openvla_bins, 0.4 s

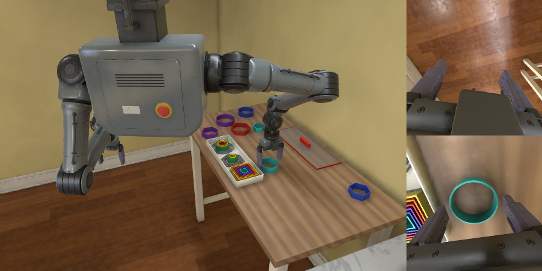R 313 113 1441, 5 86 51, 94 -20 26, 94. L -416 115 1386, 5 86 51, 99 3 -14, 94. Base. Camera 1753, -5 -86 -51

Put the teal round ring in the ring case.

129 142 137 127 127 127 255 128 128 128 128 128 128 255 128 128 128
